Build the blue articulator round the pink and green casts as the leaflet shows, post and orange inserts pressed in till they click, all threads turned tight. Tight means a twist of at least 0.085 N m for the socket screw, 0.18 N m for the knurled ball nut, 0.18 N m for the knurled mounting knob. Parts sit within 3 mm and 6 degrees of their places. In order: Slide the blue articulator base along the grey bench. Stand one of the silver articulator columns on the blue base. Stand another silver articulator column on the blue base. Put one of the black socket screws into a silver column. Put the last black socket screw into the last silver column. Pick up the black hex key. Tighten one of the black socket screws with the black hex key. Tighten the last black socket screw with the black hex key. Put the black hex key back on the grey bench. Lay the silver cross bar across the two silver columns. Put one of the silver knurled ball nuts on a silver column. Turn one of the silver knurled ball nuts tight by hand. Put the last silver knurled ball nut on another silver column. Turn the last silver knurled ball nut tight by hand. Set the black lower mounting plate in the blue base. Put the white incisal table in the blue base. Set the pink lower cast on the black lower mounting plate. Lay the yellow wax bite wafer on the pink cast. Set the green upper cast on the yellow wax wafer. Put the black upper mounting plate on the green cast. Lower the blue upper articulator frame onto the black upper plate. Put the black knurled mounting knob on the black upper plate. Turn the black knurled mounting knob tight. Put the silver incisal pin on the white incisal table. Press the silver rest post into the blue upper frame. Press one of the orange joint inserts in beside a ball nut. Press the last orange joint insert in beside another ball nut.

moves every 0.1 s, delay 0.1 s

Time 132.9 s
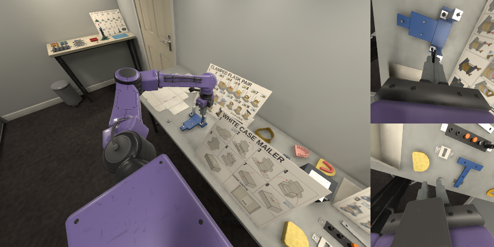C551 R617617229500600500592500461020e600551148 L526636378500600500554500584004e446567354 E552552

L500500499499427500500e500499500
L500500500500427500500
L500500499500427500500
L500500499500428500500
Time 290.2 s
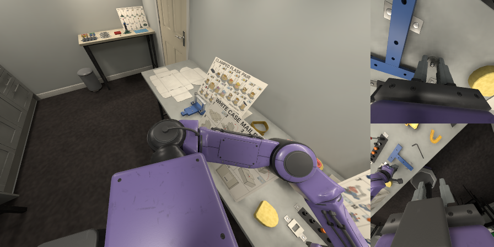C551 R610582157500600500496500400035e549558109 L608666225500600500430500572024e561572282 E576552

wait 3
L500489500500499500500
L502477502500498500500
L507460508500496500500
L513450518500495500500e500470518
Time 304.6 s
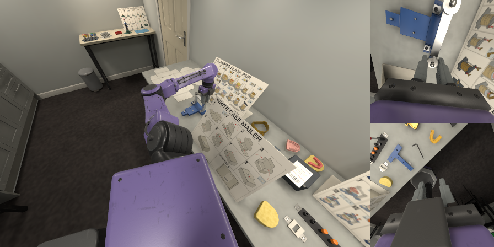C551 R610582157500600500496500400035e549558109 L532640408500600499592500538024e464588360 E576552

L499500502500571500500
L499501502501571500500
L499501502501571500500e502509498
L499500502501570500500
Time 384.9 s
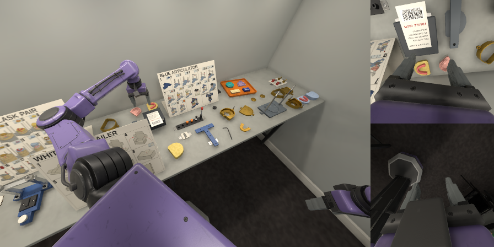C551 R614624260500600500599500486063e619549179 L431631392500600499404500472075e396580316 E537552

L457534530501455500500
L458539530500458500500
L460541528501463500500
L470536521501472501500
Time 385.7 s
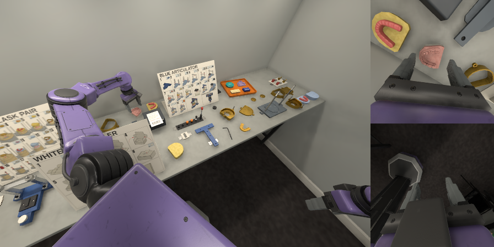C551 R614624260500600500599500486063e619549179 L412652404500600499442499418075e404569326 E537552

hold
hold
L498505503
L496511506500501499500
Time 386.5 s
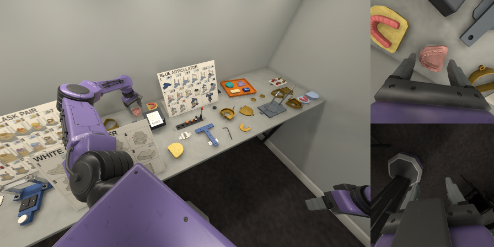C551 R614624260500600500599500486063e619549179 L411660406501600500442500419075e410568331 E537552

L499518500
L500514500
L500508500
hold
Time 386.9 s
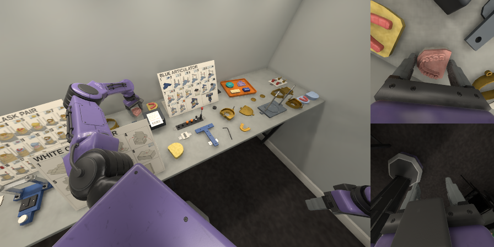C551 R614624260500600500599500486063e619549179 L411665406500600500442500419075e413570333 E537552

hold
hold
hold
L500500500500500500495
hold
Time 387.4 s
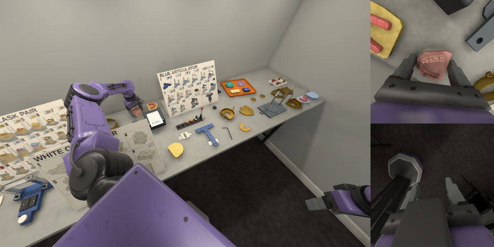C551 R614624260500600500599500486063e619549179 L411665406500600500442500419070e412570333 E537552

L500500500500500500495
hold
L500500500500500500495
hold
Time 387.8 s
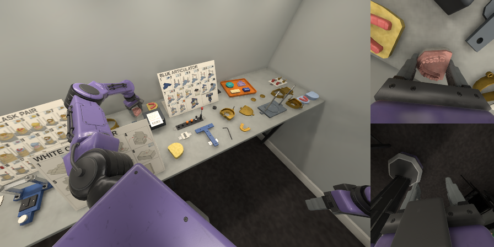C551 R614624260500600500599500486063e619549179 L411665407500600500442500419064e413570333 E537552

hold
hold
L500500500500500500495
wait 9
L500489500500502500500
L502476501500504500500
L510458505500509500500
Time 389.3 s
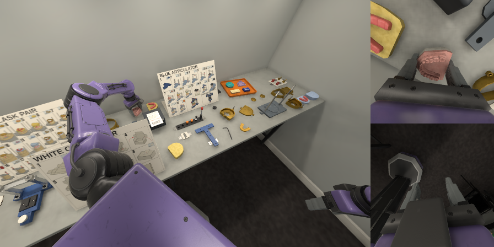C551 R614624260500600500599500486063e619549179 L411663406500600500440500420064e411569331 E537552

L518446507500514500500
L530442509500519500500
L537444508500522500500e500487499
L541450505499524501500
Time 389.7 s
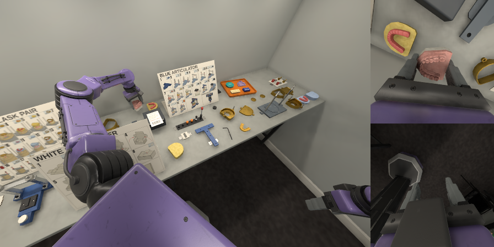C551 R614624260500600500599500486063e619549179 L419645409501600500426501432064e409564330 E537552

L542455502499525500500
L541458498500525500500
L540461494500525500500
L538462491500525500500
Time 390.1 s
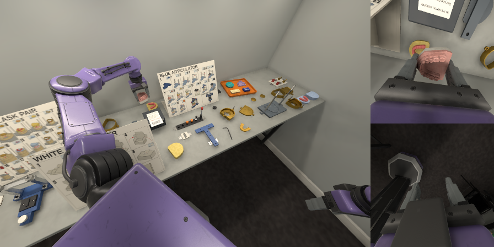C551 R614624260500600500599500486063e619549179 L433630409500600500410500456064e410560330 E537552

L537464489500525500500
L536465486500524500500
L534466484500524500500
L533467482499524500500
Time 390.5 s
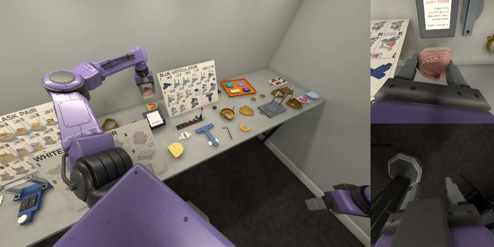C551 R614624260500600500599500486063e619549179 L444620406500600501402500480064e410557329 E537552

L532467480499525500500e500495499
L531467477499525500500e499495498
L530467475500525500500
L529467473500524500500
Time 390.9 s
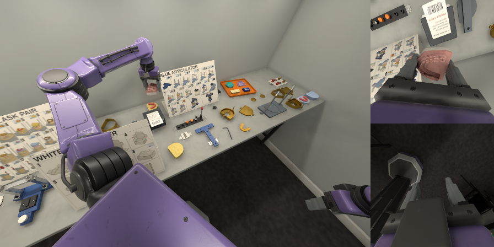C551 R614624260500600500599500486063e619549179 L454609399500600500400500509064e410555328 E537552

L529466470499524500500
L528465467499524500500
L527464463499524500500
L524464458499525500500e494501495
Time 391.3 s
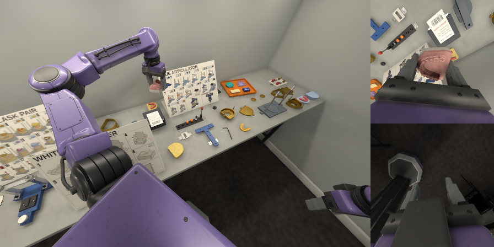C551 R614624260500600500599500486063e619549179 L465596388500600500408500540064e409551326 E537552

L522463453499524500500e493508497
L516464448499523500500e491513497
L511467446499520500500e490513496
L504475453499516500500
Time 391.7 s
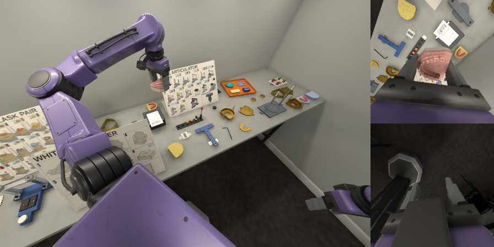C551 R614624260500600500599500486063e619549179 L471586374500600501421500561064e407553325 E537552

L500483463499511500500
L498491479
hold
hold
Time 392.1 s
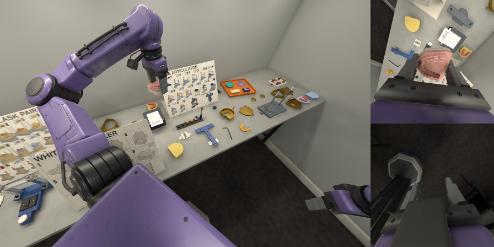C551 R614624260500600500599500486063e619549179 L471580362500600500429500570064e404557324 E537552

hold
L500499499
hold
hold
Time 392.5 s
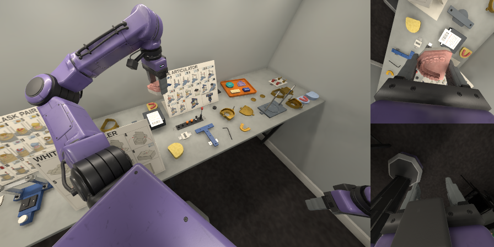C551 R614624260500600500599500486063e619549179 L471580362500600500429500570064e404557323 E537552

B500500501
B500500505
B500500512
B500500522
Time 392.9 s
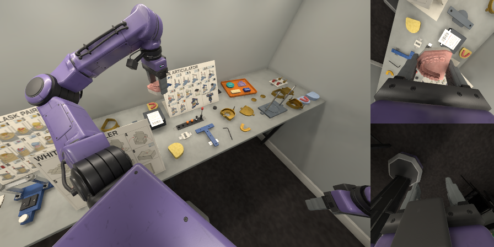C551 R614624260500600500599500486063e618549179 L471580362500600500429500570064e403557323 E537552

L499500500 B500500532
R499500501 L498500500 B500500542
B500500550
B500500558
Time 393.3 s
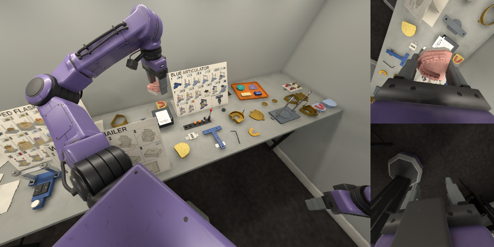C551 R614624261500600500599500486063e619549179 L471580362500600500429500570064e403557323 E537552

L499499500 B500500564
B500500571
R499499500 B499500576
L499499499 B499500581
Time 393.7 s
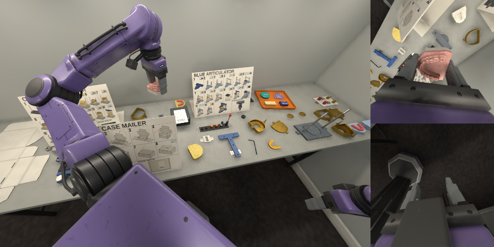C551 R613624261500600500599500486063e618549179 L471580362500600500429500570064e403557323 E537552

B500500584
B500500587
B500500589
B500500590
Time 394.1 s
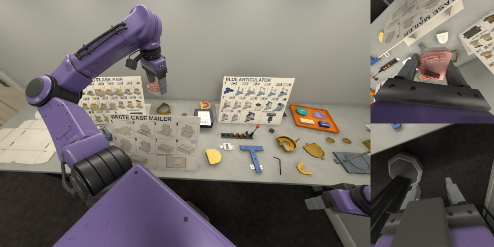C551 R613624261500600500599500486063e619549179 L471580362500600500429500570064e403557323 E537552

R500500500 L499499499 B500500589
B500500587
B500500584
B500500580
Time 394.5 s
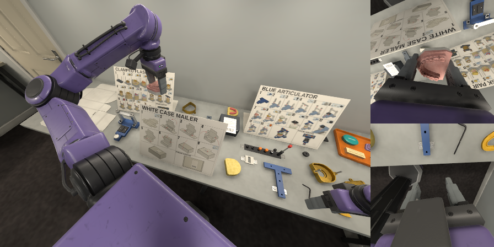C551 R614624261500600500599500486063e619549180 L470580362500600500429500570064e403557323 E537552

R500500499 B499500575
L501499499 B499500570
B500500563
B500500556
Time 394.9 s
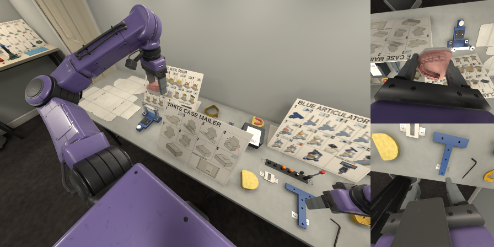C551 R613624261500600500599500486063e618549177 L471580362500600500429500570064e406557325 E537552

R501500499 B500500547
L502499500 B500500539
B500500530
B500500521
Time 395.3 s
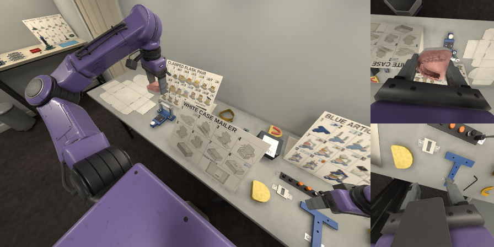C551 R614624261500600500599500486063e619549179 L471580362500600500429500570064e404557323 E537552

L501499500 B500500511
R501500498 L502499500
hold
hold
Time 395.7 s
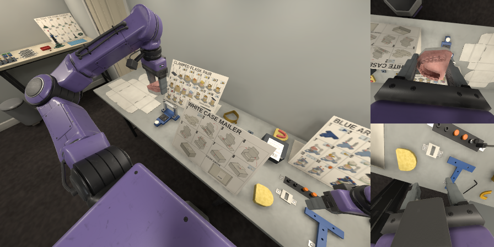C551 R614624260500600500599500486063e619549179 L471580362500600500429500570064e404556323 E537552

hold
hold
hold
hold
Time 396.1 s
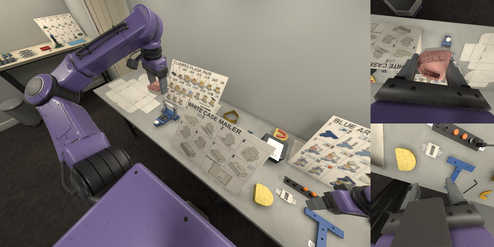C551 R614624260500600500599500486063e619549179 L471580362500600500429500570064e404556323 E537552

R500500500
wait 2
L499499501
L496500510500503500500
L493501522500507500500
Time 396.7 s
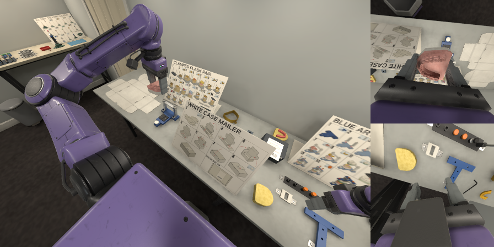C551 R614624260500600500599500486063e619549179 L471580363500600500429500571064e404556324 E537552

L488505539500514500500
L484512551500521500500
L483525555501527500500
L484539551501532500500
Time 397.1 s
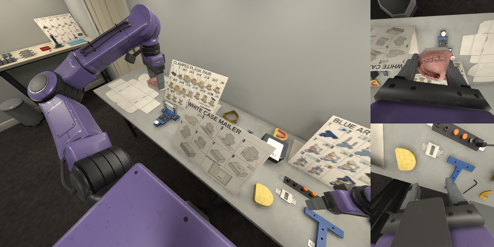C551 R614624260500600500599500486063e619549179 L466584377500600499445501584064e406556326 E537552

L487552540501536500500
L490561529501539500500
L493567519502541499500
L496570512502542499500
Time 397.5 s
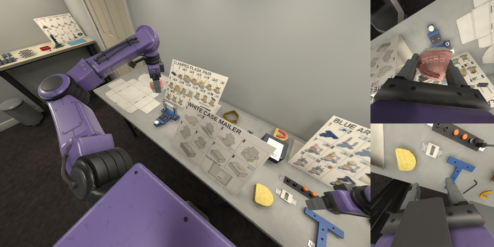C551 R614624260500600500599500486063e619549179 L463603389499600499486501599064e408561328 E537552

L497571507501542499500
L498571505501541500500
L499571503501538500500
L499571502501535500500
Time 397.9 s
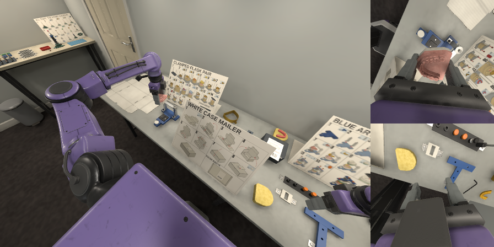C551 R614624260500600500599500486063e619549179 L462627392499600500532501595064e407565328 E537552

L500569500501530499500
L500564500501525499500
L500553499501518499500e507510507
L500540499500511500500
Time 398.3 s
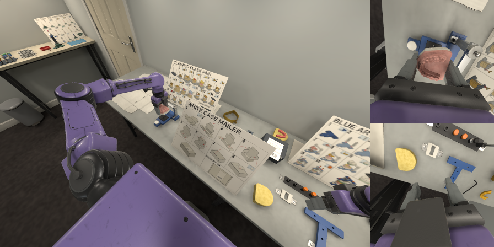C551 R614624260500600500599500486063e619549179 L462649392500600500560500580064e410568331 E537552

L500523499500506500500
hold
hold
hold
